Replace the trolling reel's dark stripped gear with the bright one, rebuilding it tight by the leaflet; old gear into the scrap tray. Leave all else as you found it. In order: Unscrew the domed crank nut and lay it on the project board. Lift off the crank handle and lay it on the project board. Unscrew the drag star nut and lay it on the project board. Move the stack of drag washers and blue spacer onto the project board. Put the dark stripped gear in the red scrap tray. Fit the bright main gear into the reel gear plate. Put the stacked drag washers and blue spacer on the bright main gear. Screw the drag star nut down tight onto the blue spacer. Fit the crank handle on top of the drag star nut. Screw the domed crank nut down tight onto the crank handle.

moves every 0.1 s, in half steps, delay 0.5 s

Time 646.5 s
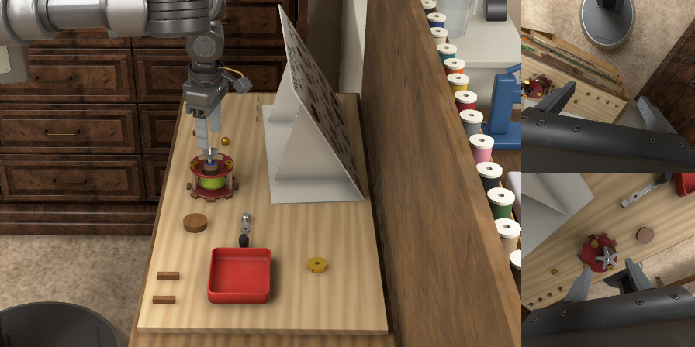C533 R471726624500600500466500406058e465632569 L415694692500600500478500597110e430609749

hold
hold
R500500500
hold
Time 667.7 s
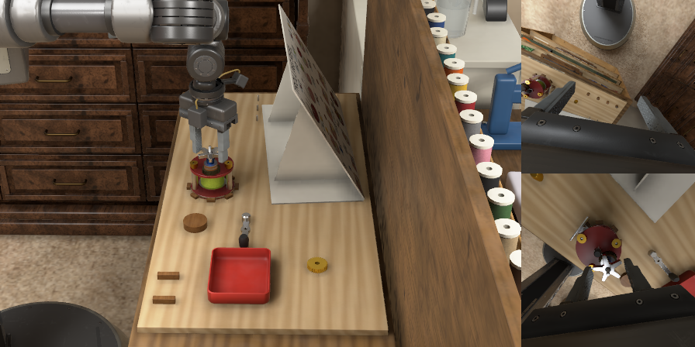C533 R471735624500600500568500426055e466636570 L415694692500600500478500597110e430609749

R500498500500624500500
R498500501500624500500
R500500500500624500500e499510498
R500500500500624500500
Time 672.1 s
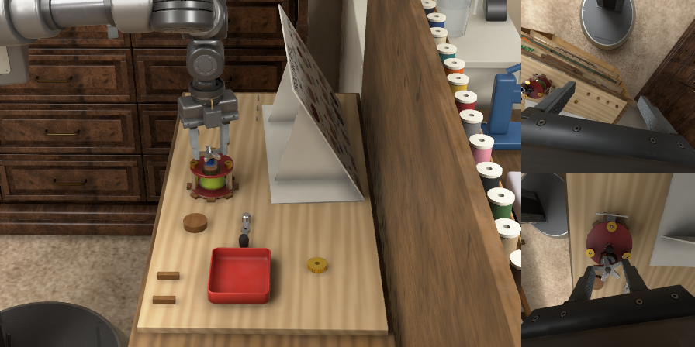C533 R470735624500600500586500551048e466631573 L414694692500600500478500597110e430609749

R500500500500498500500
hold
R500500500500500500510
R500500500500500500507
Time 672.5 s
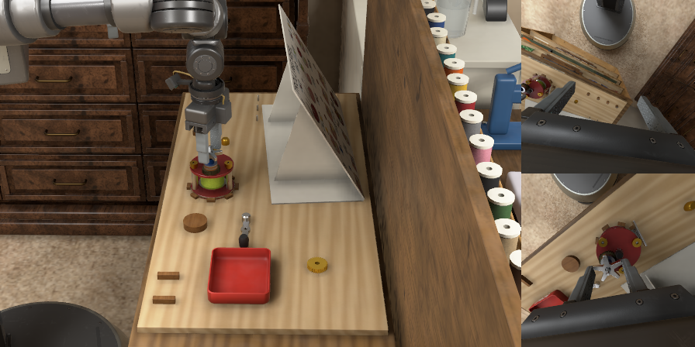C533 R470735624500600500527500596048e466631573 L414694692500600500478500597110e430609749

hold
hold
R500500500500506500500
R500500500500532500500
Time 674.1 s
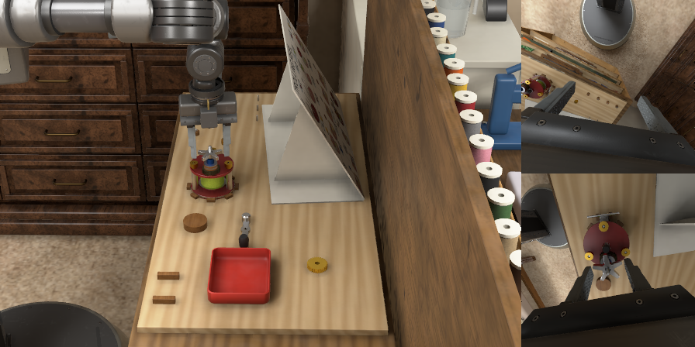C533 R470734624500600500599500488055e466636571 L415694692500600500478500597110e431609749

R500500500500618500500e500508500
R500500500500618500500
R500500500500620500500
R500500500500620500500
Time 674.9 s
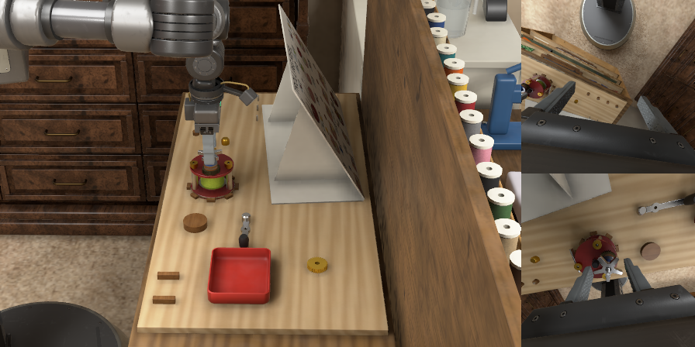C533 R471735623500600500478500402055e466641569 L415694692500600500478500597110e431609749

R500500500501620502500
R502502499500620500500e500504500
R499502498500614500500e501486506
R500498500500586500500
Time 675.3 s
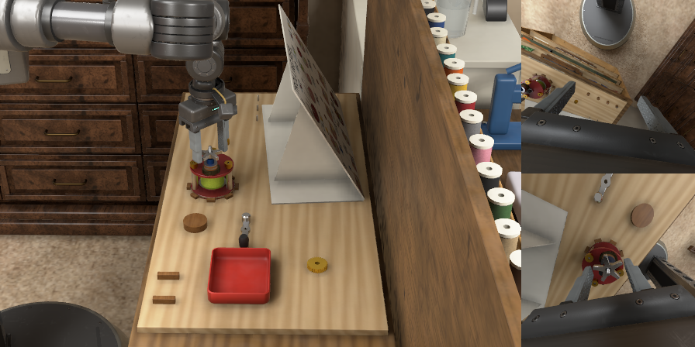C533 R471735623500600500413500451055e466640569 L415694692500600500478500597110e430609749

R499498503500550500487
R498500501500524500500
hold
hold
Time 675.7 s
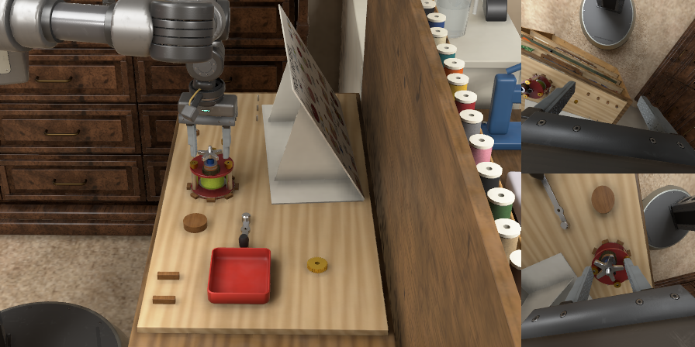C533 R471735623500600500405500532055e466640569 L415694692500600500478500597110e430609749

R500500500500494500500
R500500500500466500491
R500500500500432500500
R500500500500404500500
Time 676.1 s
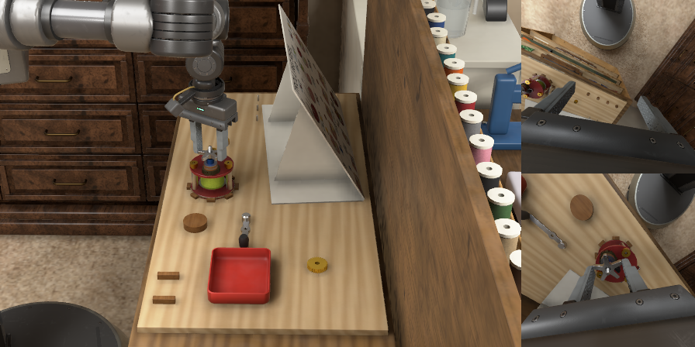C533 R470735624500600500415500553048e466640569 L415694692500600500478500597110e430609749

R500500500500388500500e501486506
R500500500500380500500
R500500500500378500500
R500500500500378500500e501488506
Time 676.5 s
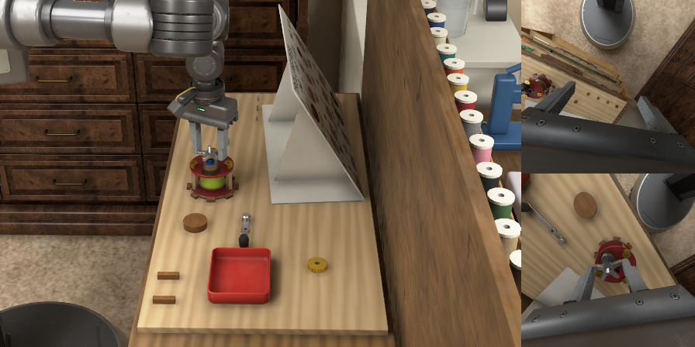C533 R470735624500600500406500533048e466639569 L414694692500600500478500597110e430609749

R500500500500378500500
R500500500500378500500e501482506
R500500500500378500500
R500500500500376500500
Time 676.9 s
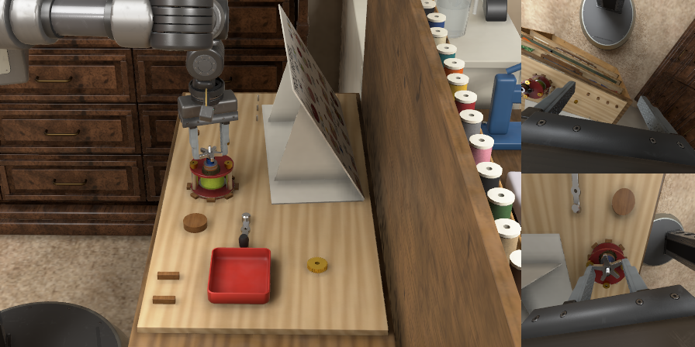C533 R470735624500600500412500453048e466637570 L414694692500600500478500597110e430609749

R500500500500376500500e501486506
R500500500500378500500
R500500500500378500500
R500500500500378500500e500486504
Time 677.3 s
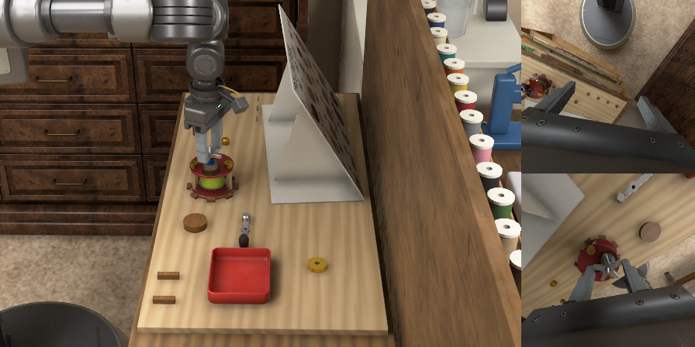C533 R470734623500600500477500403048e466634571 L414694692500600500478500597110e430609749

R500500500500380500500e500500500
R500500500500378500500
R500500500500378500500
R500500500500378500500
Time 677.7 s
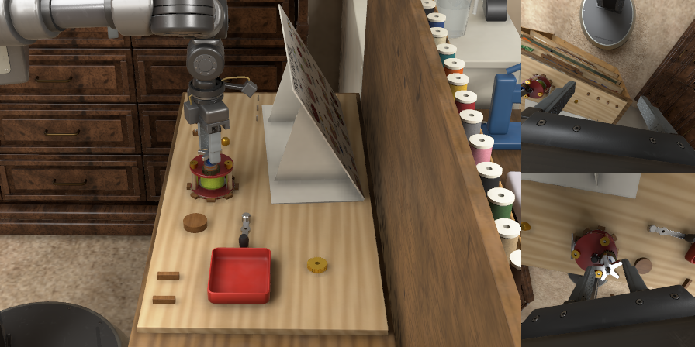C533 R470734623500600500559500419048e466632573 L415694692500600500478500597110e430609749

R500500500500376500500e500502500
R500500500501376502500e499508494
R498500501501378502500
R498500501500378500500
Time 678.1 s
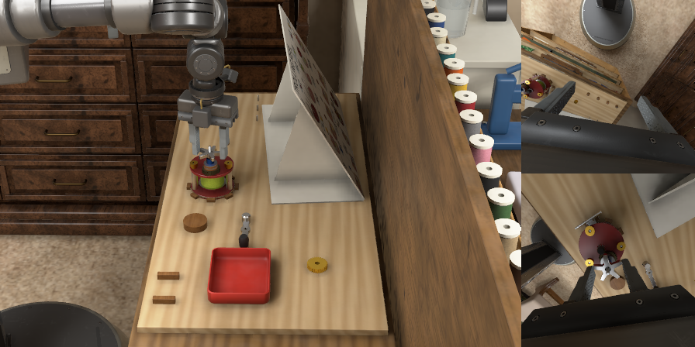C533 R471734623500600500600500491048e466631573 L415694692500600500478500597110e430609749

R498498501500386500500
R500498500500426500500
hold
R500500500
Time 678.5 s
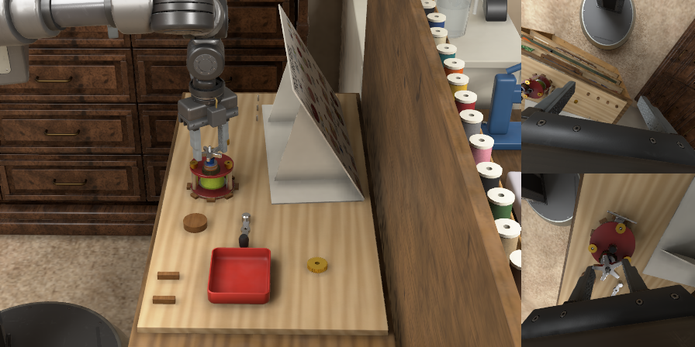C533 R471734623500600500571500570048e466631573 L415694692500600500478500597110e430609749

R500500500500500500500
hold
hold
R500496500
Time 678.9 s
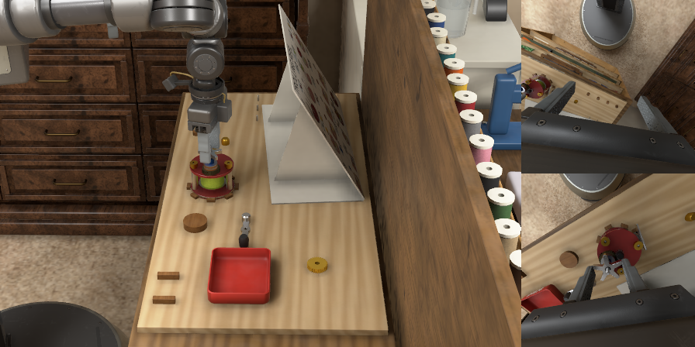C533 R470734624500600500525500597048e466630573 L415694692500600500478500597110e430609749

R500492500
R500492500
R498494501
R498498501
hold
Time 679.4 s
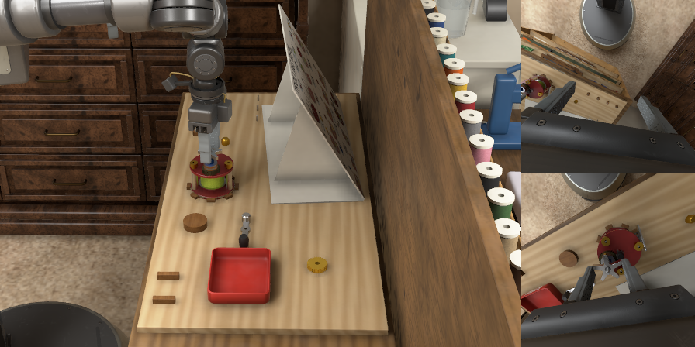C533 R471734623500600500524500597048e466630573 L415694692500600500478500597110e430609749

hold
R500482500
R499464503
R496452517500506500500
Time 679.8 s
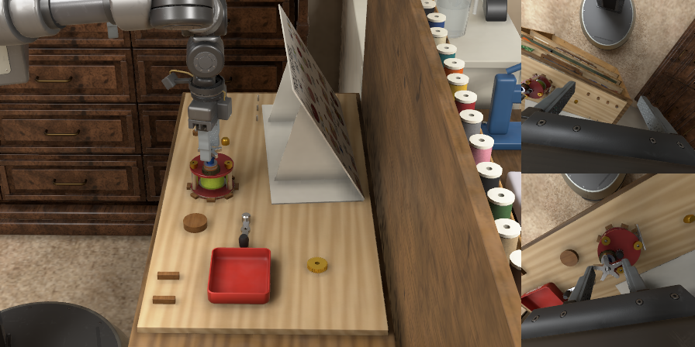C533 R470733624500600500525500597048e466629573 L415694692500600500478500597110e430609749

R494454535500512500500
R491468569500520500500e509474561
R489484594500528500500e514484588
R488496608500534500500
R486504604500536500500
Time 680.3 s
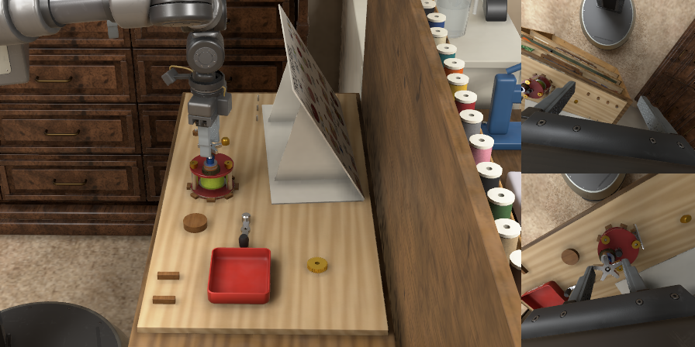C533 R470728624500600500525500597048e465625573 L415694692500600500478500597110e430609749

R488524588500536500500
R490548572500534500500
R491576554502536499500
R494594537502536499500
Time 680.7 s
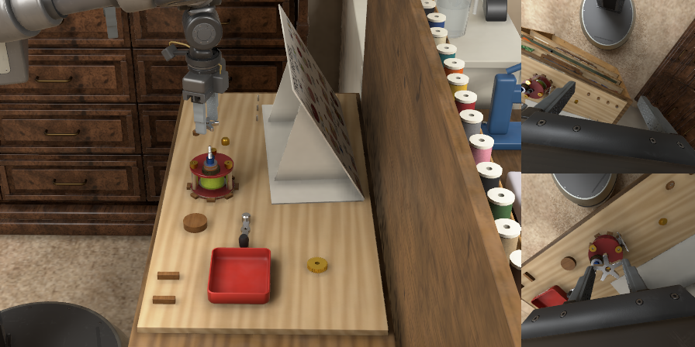C533 R468723639500600500540500592048e467622589 L415694692500600500478500597110e430609749

R498604520502532499500
R498602512500526500500
R500586504500518500500
R498566501502510499500
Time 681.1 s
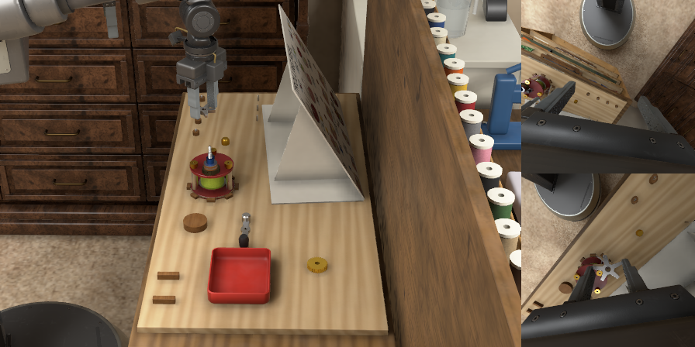C533 R466729656500600499562501579048e469631605 L414694692500600500478500597110e430609749

R499546498
R499530498499502498500
R500514500
R500504500500500500500
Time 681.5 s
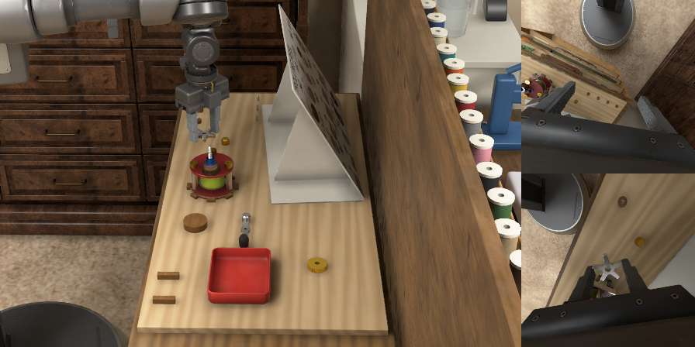C533 R465750660499600500577501563048e469648610 L415694692500600500478500597110e430609749

hold
hold
hold
R500500500500500500510
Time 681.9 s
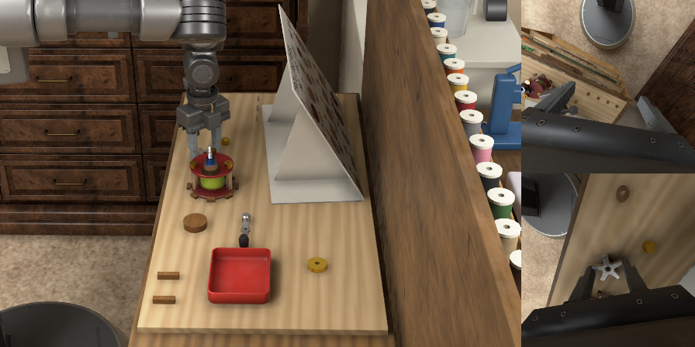C533 R465759660500600500579500561048e469653611 L415694692500600500478500597110e430609749

hold
hold
R500500500
R500490500
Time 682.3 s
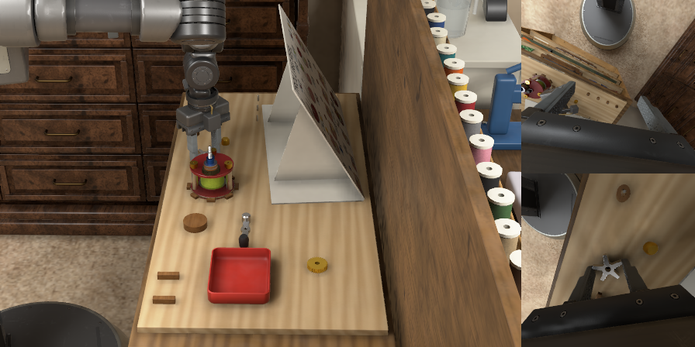C533 R465759660500600500579500561048e469653611 L415694692500600500478500597110e430609749

R500474500
R500448500500504500477
R499422498500508500500
R501402493500518500500e501424482
R501394487500526500500
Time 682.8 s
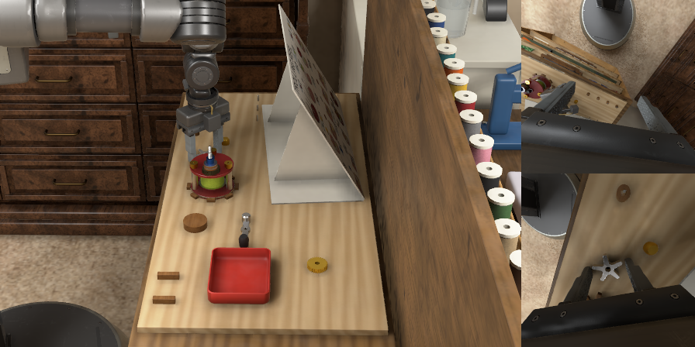C533 R465759660500600500579500561058e469653611 L415694692500600500478500597110e430609749

R502398475498534501500
R506406463498536501500
R508428444500538500500
R509456426501538502500
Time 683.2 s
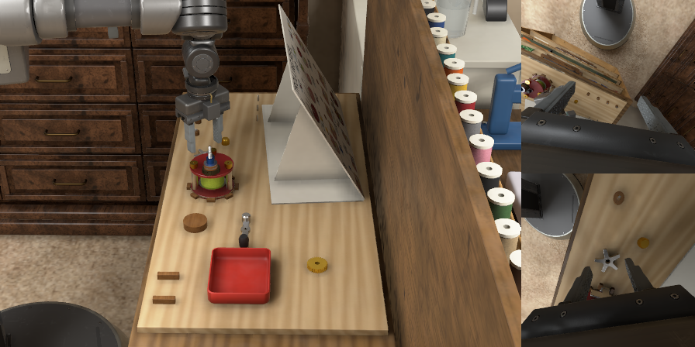C533 R465747660500600500582500558050e469642608 L415694692500600500478500597110e430609749

R512480412501536502500
R514494400498536501500
R514502400498534501500
R512508412500528500500e482502418
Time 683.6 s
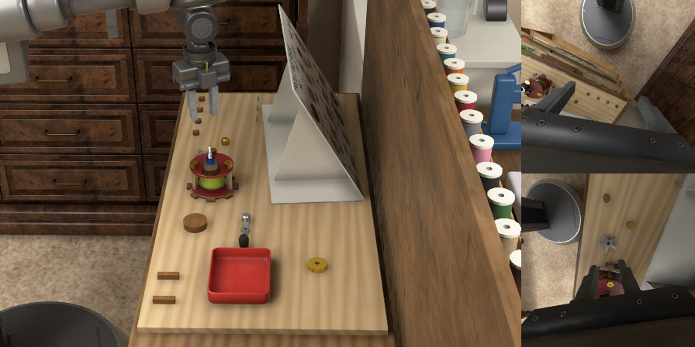C533 R466727654500600500593500537035e469629598 L414694692500600500478500597110e430609749

R508512433500518500500
R504518459500510500500
R502518480498506501500
hold
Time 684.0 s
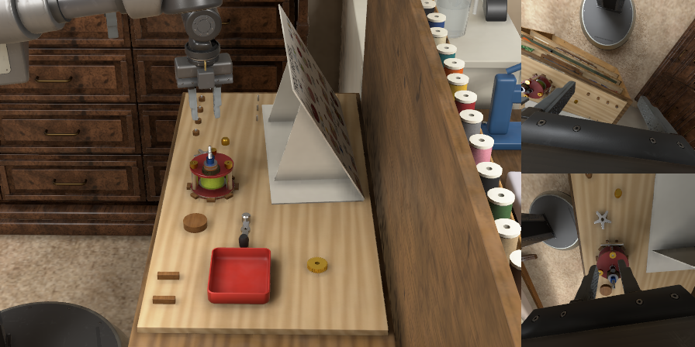C533 R469723636500600500599500512035e467628578 L415694692500600500478500597110e430609749

hold
hold
hold
R500518500
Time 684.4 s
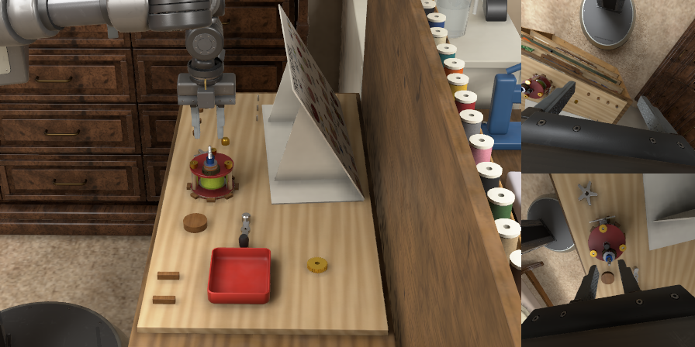C533 R470726624500600501600500500035e465630569 L414694692500600500478500597110e430609749

R500538500
R500558500
R500564500
R498556501
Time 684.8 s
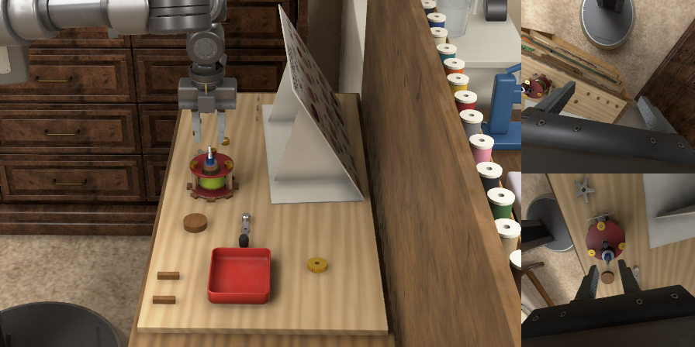C533 R471726624500600500600500499035e465630569 L415694692500600500478500597110e430609749

R498540501
R500520500
hold
hold
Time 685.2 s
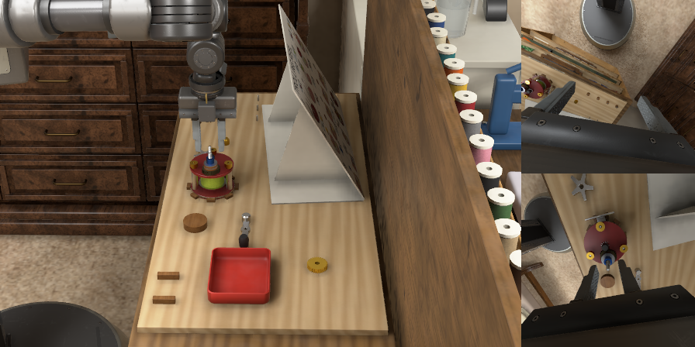C533 R471735623499600500600501499035e466638571 L415694692500600500478500597110e430609749

hold
R500500500502500499487
hold
hold
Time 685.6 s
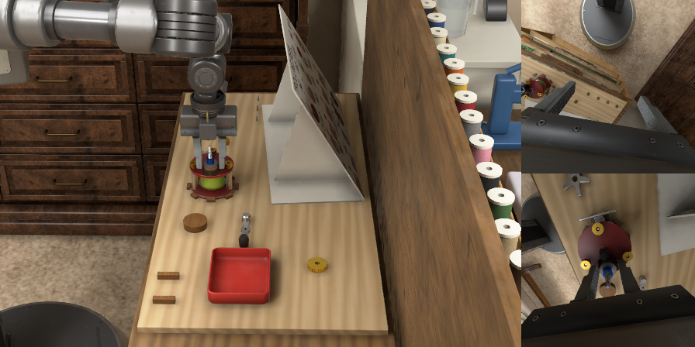C533 R471742623499600500600501499035e467642571 L415694692500600500478500597110e430609749

hold
hold
hold
R498500501500500500492
hold
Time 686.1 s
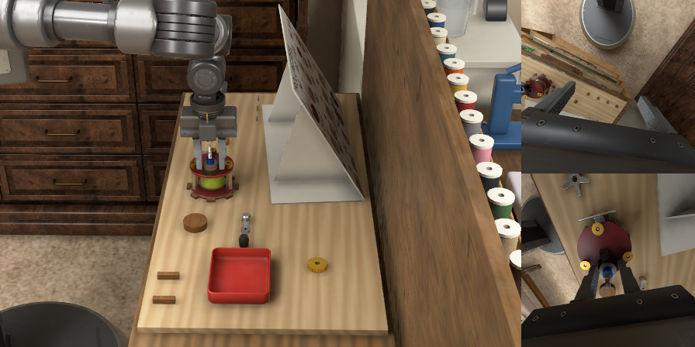C533 R471742623500600501600500499028e466642571 L415694692500600500478500597110e430609749

hold
R500500500
hold
R500498500
R500490500
R500480500
R500464500
R500452500
R500446500
R499446498e493454499
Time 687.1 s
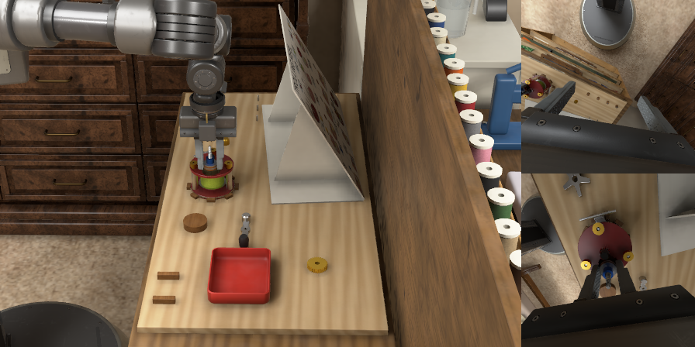C533 R470742623500600501600500499028e466641571 L415694692500600500478500597110e430609749

R500452496498500501500e493460494
R501460487e491470484
R501470471e486480469
R502478455e481484456
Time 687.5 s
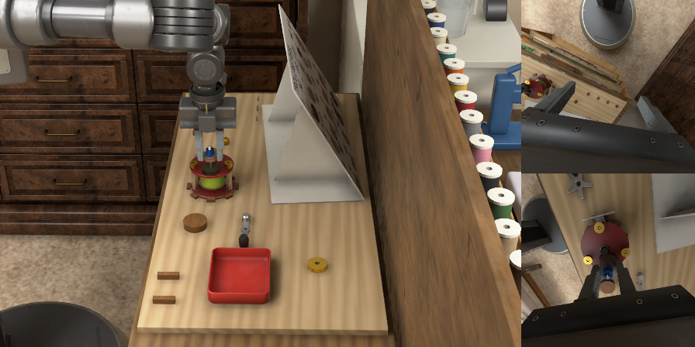C533 R470734623500600501600500499028e466636569 L415694692500600500478500597110e430609749

R503488437e475492443
R504496429
R504500424
R502500425
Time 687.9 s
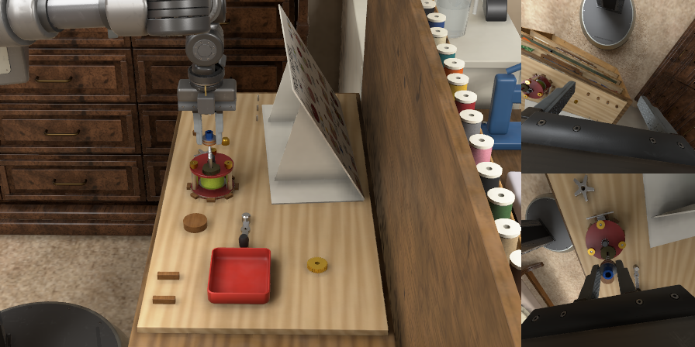C533 R471725622500600500600500499028e464629566 L415694692500600500478500597110e430609749

R504500429
R503504431
R503514437
R502526445
